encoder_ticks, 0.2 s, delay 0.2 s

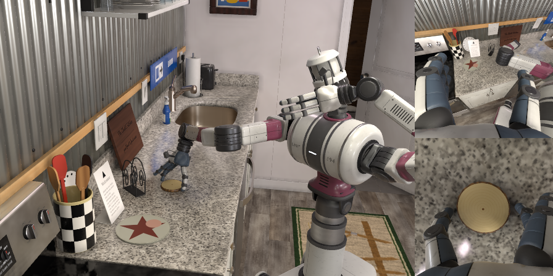R joints 99 -8 -76 111 -68 85 156, 472 -513 932, 39 6 -92, 15 -99 0, 118, tips 0 -69 145, 23 99 133, 0 67 147, -23 99 133. L joints 138 61 101 120 124 50 -81, 403 82 1424, 44 -83 -35, -89 -44 -7, 126, tips 0 76 145, 23 -74 147, 0 -74 147, -23 -74 147. Torso joints 219. Camera 1446 1021 1819, -56 -75 -35, -80 59 3
3174,1952,1180,3305,1274,3017,3824,118,0,-69,145,23,99,133,0,67,147,-23,99,133,3619,2743,3195,3412,3456,2614,1122,126,0,76,145,23,-74,147,0,-74,147,-23,-74,147,219

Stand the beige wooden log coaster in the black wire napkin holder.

3174,1952,1180,3306,1274,3017,3824,86,0,-65,146,23,103,129,0,56,147,-23,103,129,3619,2743,3195,3412,3456,2614,1122,126,0,76,145,23,-74,147,0,-74,147,-23,-74,147,219
